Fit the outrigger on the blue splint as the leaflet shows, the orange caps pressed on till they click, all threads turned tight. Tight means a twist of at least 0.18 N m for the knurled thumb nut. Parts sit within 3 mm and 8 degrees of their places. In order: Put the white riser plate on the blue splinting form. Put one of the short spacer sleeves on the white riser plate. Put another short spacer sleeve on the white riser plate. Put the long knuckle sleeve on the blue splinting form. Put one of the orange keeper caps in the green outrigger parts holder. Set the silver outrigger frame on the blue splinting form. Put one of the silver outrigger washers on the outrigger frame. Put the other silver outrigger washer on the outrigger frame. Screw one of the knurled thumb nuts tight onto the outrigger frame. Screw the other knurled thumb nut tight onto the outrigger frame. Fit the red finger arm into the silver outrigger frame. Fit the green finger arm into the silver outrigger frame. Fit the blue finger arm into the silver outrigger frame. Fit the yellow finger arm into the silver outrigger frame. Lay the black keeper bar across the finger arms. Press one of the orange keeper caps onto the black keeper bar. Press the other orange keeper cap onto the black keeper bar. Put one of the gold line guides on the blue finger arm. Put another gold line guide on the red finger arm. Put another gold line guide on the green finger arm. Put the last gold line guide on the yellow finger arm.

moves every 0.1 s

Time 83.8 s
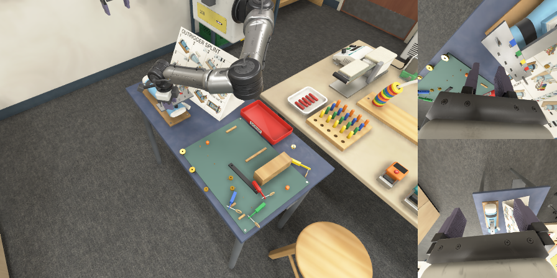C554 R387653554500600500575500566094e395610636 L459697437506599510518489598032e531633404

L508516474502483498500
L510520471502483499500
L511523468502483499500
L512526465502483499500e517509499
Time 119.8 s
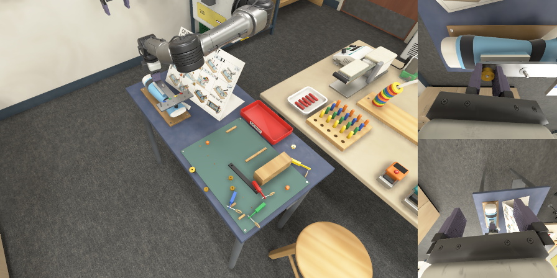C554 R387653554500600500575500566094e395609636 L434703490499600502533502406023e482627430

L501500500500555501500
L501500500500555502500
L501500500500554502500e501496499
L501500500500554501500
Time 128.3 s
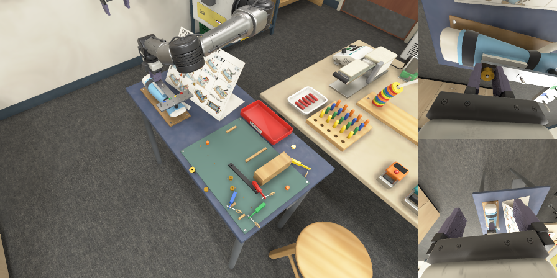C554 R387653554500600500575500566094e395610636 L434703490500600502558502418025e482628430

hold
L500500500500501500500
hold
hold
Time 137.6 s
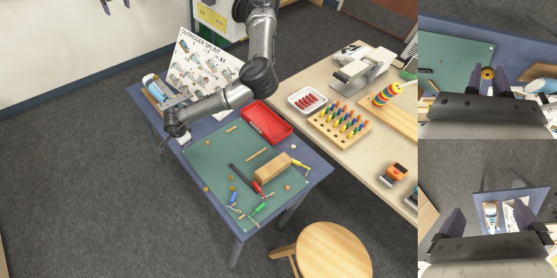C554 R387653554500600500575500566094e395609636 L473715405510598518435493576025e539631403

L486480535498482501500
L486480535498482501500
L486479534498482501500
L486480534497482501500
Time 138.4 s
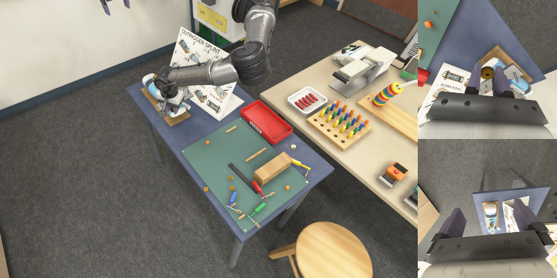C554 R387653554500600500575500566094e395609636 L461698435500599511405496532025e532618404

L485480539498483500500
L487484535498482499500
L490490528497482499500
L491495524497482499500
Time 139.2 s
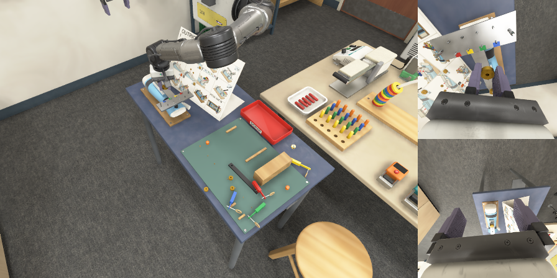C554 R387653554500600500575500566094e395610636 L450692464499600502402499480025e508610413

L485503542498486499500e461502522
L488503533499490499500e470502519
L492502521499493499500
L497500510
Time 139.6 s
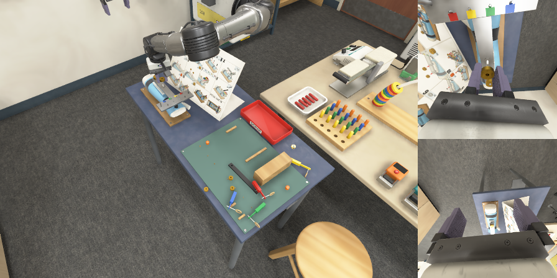C554 R387653554500600500575500566094e395610636 L445693476500600500406500466025e494611421

L499500503
hold
hold
L500507499
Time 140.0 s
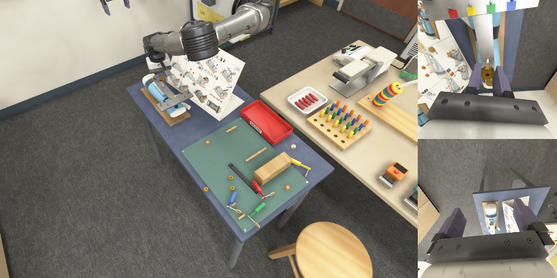C554 R387653554500600500575500566094e395610636 L445694476500600500406500466025e494611422

L500513499
L500513500
L500510500
L500509500
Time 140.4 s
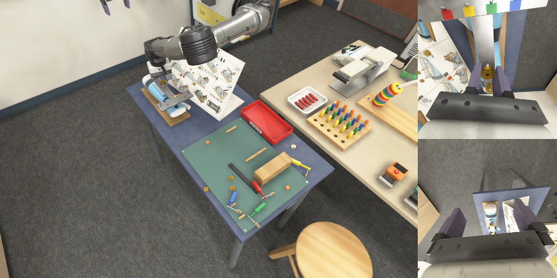C554 R387653554500600500575500566094e395610636 L445699476500600500406500466025e493615422

L500508500
L500507500
L500505500
L501503500
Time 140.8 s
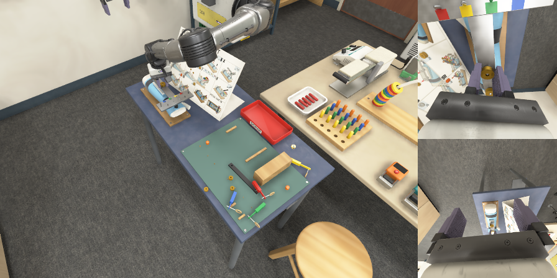C554 R387653554500600500575500566094e395610636 L445702476500600500406500466025e492617422

hold
hold
L500502500500523500500e498499502
L500502500500546500500
L500502500500554500500
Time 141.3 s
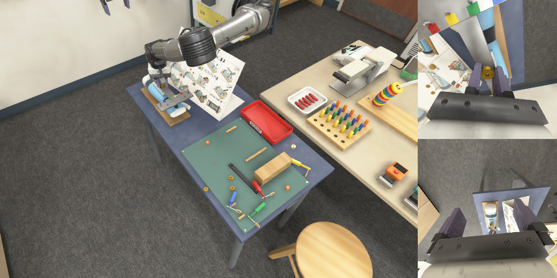C554 R387653554500600500575500566094e395610636 L445702476500600500400500499025e492616422

L500502500500555500500e499498501
L500502500500556500500
L500502500500555500500
L500502500500555500500e499498501
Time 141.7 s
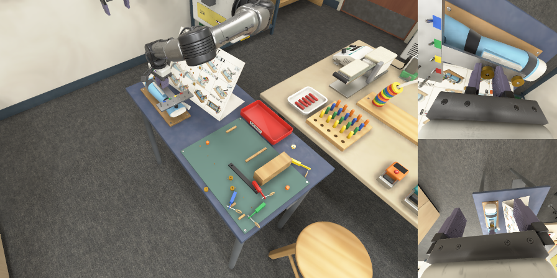C554 R387653554500600500575500566094e395610636 L445702476500600500431500573025e492616423

L500502500500555500500
L500502500500556500500
L500502500500556500500e499499501
L500502500500555500500
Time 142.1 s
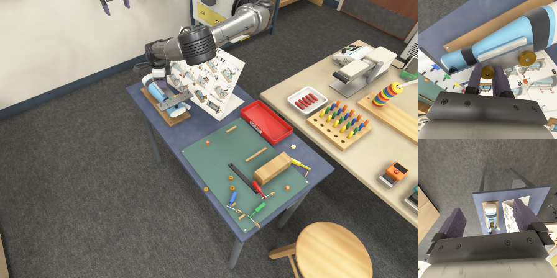C554 R387653554500600500575500566094e395610636 L445702476500600500507500600025e491615423

L500502500500555500500
L500502500500556500500e499499501
L500502500500556500500
L500502500500556500500
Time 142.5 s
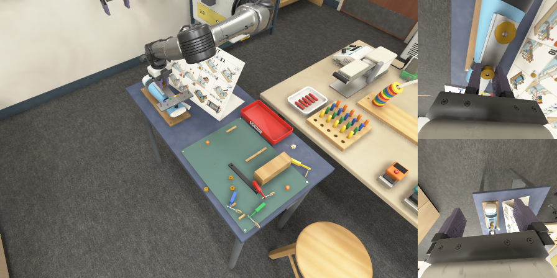C554 R387653554500600500575500566094e395610636 L445702476500600500579500562025e491614423

L500502500500555500500e498499502
L500502500500555500500
L500502501500556500500
L500502501500556500500e499499501
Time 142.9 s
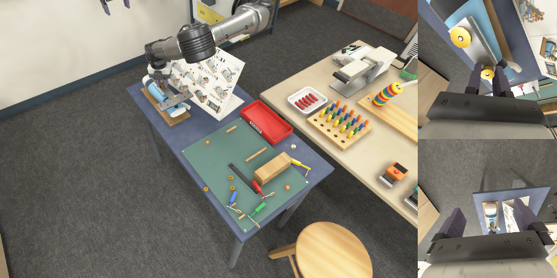C554 R387653554500600500575500566094e395609636 L445702476500600500599500484025e491614423

L500502501500555500500
L500502500500555500500
L501501500500556500500e499500501
L501501500500556500500
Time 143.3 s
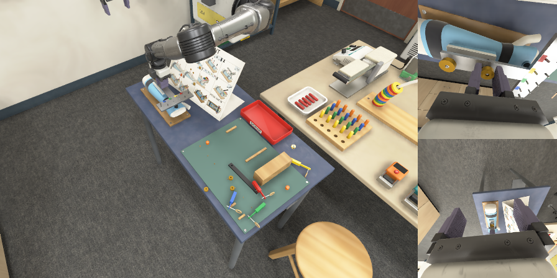C554 R387653554500600500575500566094e395610636 L445702476500600500555500416025e491613424

L501502500500555500500e499499501
L501501500500555500500
L501501500500555500500
L501501500500555500500e500499500
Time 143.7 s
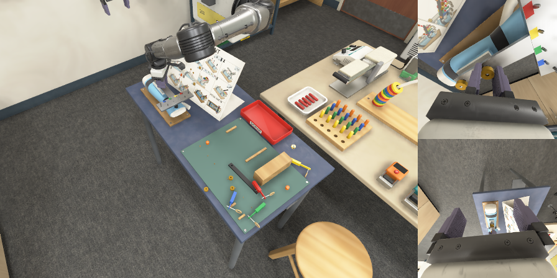C554 R387653554500600500575500566094e395610636 L445702476500600500475500403025e491613424

L501501500500551500500
L501501500500532500500
hold
hold
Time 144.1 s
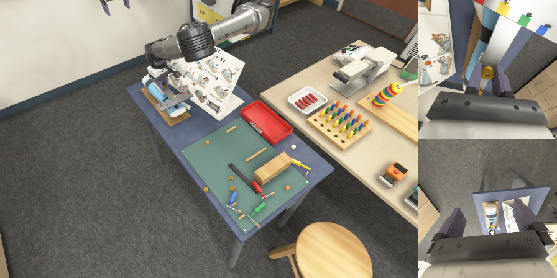C554 R387653554500600500575500566094e395609636 L445702476500600500432500427025e491613424

hold
L501501500500500500510
L501501500500500500507
hold
hold
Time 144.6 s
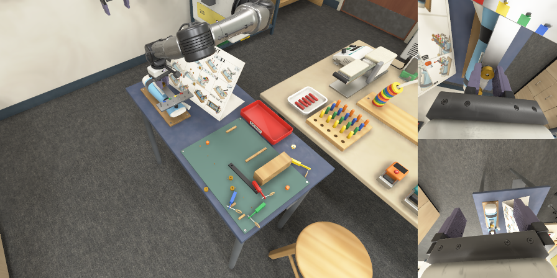C554 R387653554500600500575500566094e395609636 L445702476500600500431500427025e491613424

L500501500
hold
L499500500500487500500
L500500500500465500500e500498500
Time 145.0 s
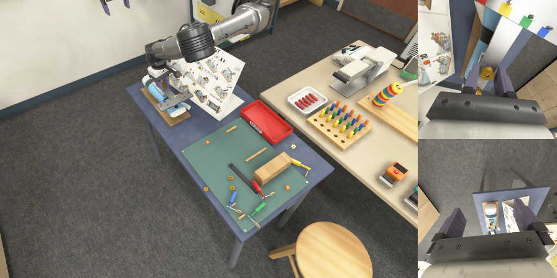C554 R387653554500600500575500566094e395609636 L445702476500600500438500422032e491614424

L500500500500451500500
L500500500500447500500e500500500
L500500500500446500500
L500500500500445500500e500500500
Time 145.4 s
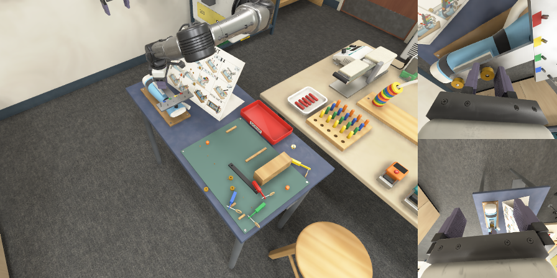C554 R387653554500600500575500566094e395610636 L445702476500600500510500400032e491614424

L500500500500445500500
L500500500500446500500e500500500
L500500500500446500500
L500500500500446500500e500500500
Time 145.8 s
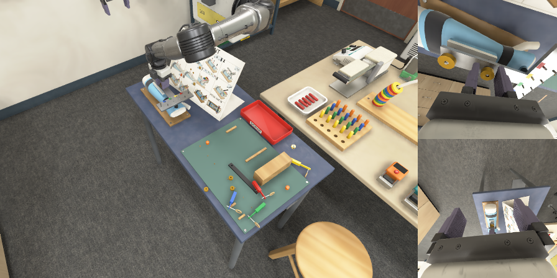C554 R387653554500600500575500566094e395610636 L445702476500600500580500440032e491614424

L500500500500446500500
L500500500500446500500e500500500
L501500500500445500500
L500500500500446500500e500501500
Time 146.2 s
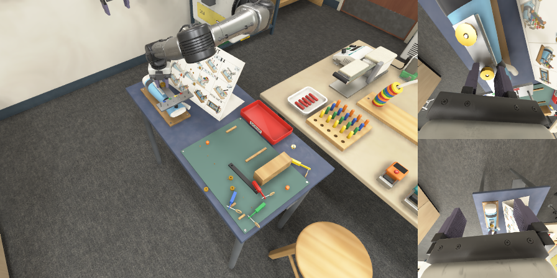C554 R387653554500600500575500566094e395610636 L445702476500600500600500507032e491614423

L500501500500446500500
L500500500500446500500e500501500
L500500500500446500500
L500500500500446500500e499500501
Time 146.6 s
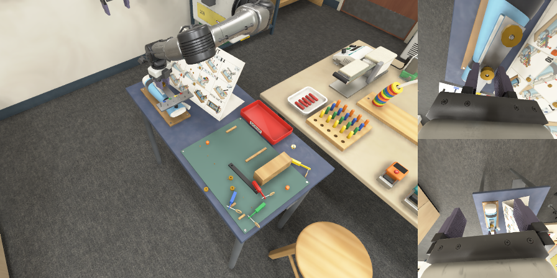C554 R387653554500600500575500566094e395610636 L445702476500600500554500584032e491615423

L500500500500445500500
L500500500500445500500
L500500500500446500500e500502500
L500500500500446500500
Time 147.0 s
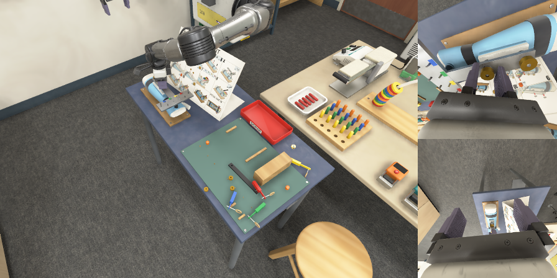C554 R387653554500600500575500566094e395610636 L445702476501600500475500597032e491616423

L500500500500446501500
L500500500500446501500e501501499
L500500500500446500500
L500500500500445500500e499501501
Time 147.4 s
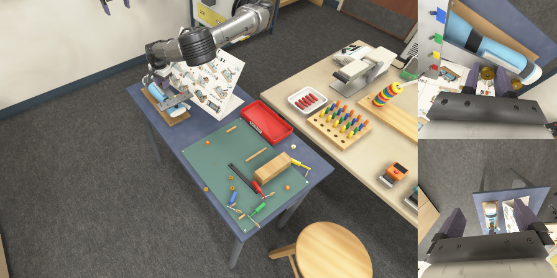C554 R387653554500600500575500566094e395610636 L445702476500600500412500548032e492616423

L500501500500446500500
L500500500500446500500
L500500500500458500500e500501500
L500500500500479500500
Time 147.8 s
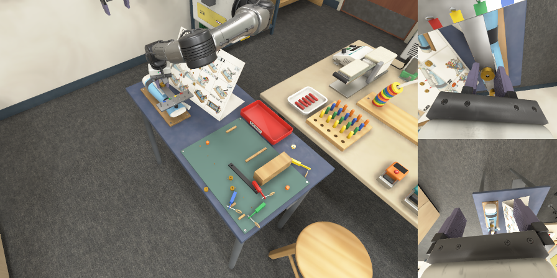C554 R387653554500600500575500566094e395610636 L445702476500600500403500475032e492617422

hold
hold
L500500500500501500468
hold
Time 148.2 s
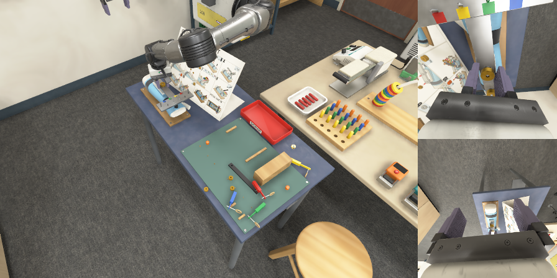C554 R387653554500600500575500566094e395610636 L445702476500600500404500470032e492617422

hold
hold
hold
hold
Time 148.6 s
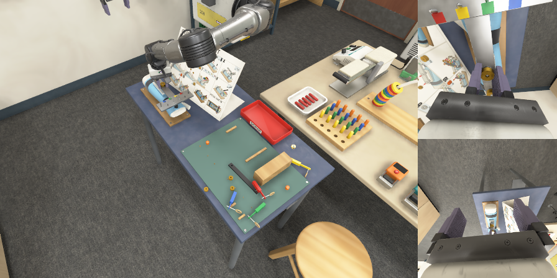C554 R387653554500600500575500566094e395610636 L445702476500600500404500471023e492617422

L500500500500504500500
L500500500500523500500
L500500500500543500500e500498500
L500500500500552500500
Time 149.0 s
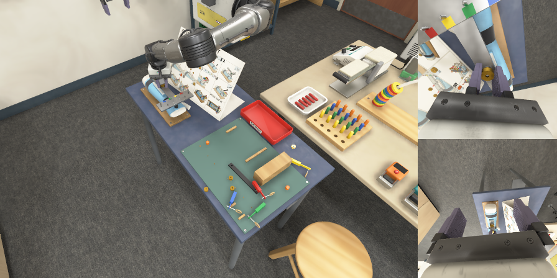C554 R387653554500600500575500566094e395610636 L445702476500600500400500504023e492617422

L500500500500554500500e499497501
L500500500501554500500
L500500500500554500500e500497500
L500500500500555500500
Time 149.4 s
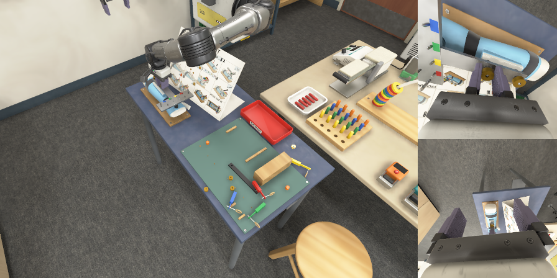C554 R387653554500600500575500566094e395609636 L445702476500600500435500576023e491616423

L500500500500554500500e499496502
L501500500500554500500
L501500500500554500500
L501500500500555500500e499499501
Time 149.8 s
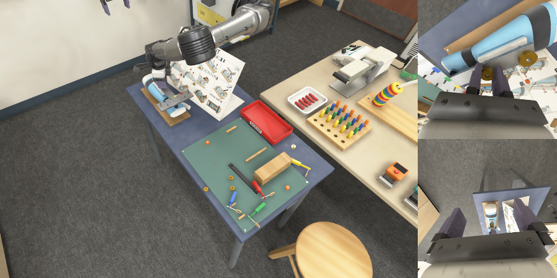C554 R387653554500600500575500566094e395610636 L445703476500600500511500599023e491615423

L501500500500555500500
L500500500500554500500
L500500500500554500500e499497501
L500500500500554500500
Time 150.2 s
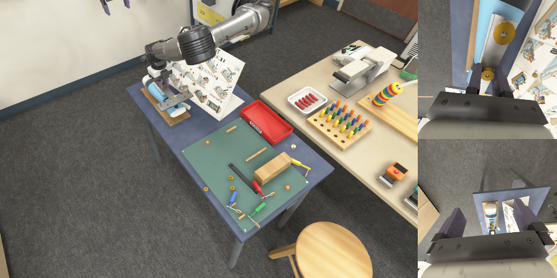C554 R387653554500600500575500566094e395610636 L445703476500600500580500559023e491615423

L500500500500555500500
L500500500500555500500e499497502
L500500500500554500500
L500500500500555500500
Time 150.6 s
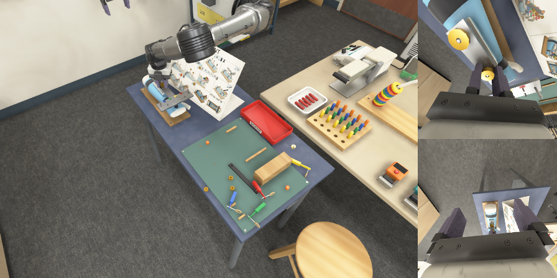C554 R387653554500600500575500566094e395610636 L445703476500600500598500481023e491614424

L500500500500555500500e499499501
L500500500500554500500
L500500500500554500500
L500500500500555500500e500498500
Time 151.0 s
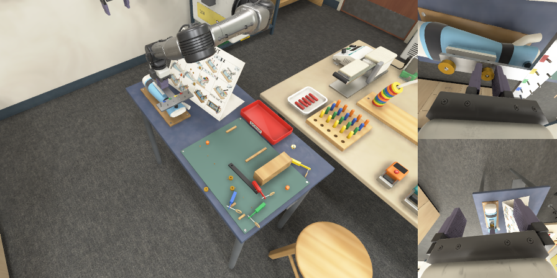C554 R387653554500600500575500566094e395610636 L445703476500600500553500415023e491614424

L500500500500555500500
L500500500500554500500
L500500500500554500500e500498500
L500500500500554500500
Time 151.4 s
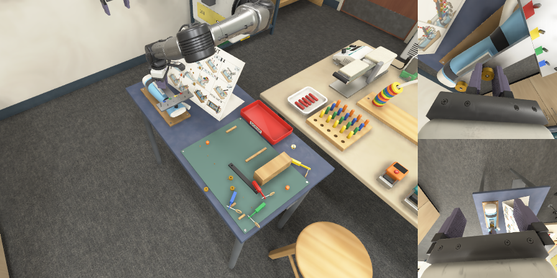C554 R387653554500600500575500566094e395610636 L445703476500600500474500404023e490613424

L500500500500551500500e500498500
L500500500500532500500
L500500500500511500500
hold
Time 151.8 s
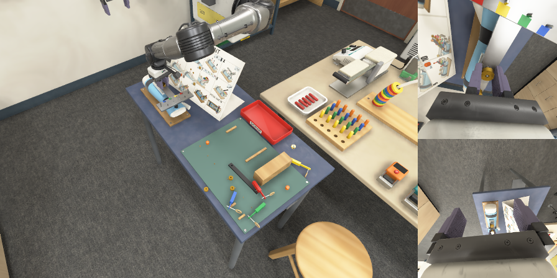C554 R387653554500600500575500566094e395609636 L445703476500600500431500427023e490613424

hold
L500500500500500500510
L500500500500500500509
hold
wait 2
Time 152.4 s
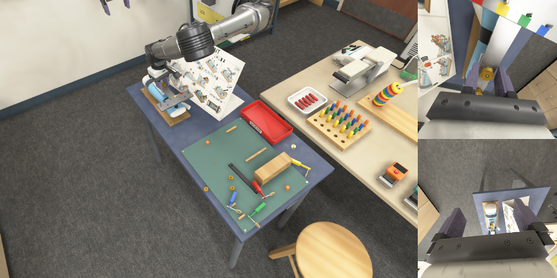C554 R387653554500600500575500566094e395609636 L445703476500600500431500428032e490613424

hold
L500500500500496500500
L500500500500477500500
L500500500500457500500e500500500
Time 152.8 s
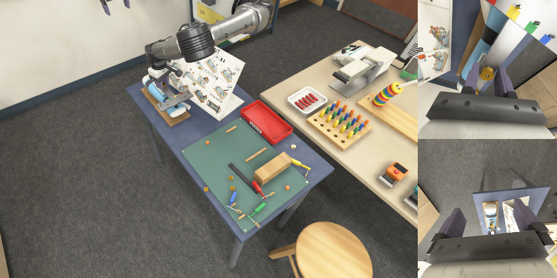C554 R387653554500600500575500566094e395609636 L445703476500600500450500413032e490613424

L500500500500447500500
L500500500500446500500e500500500
L500500500500446500500
L500500500500446500500e500500500
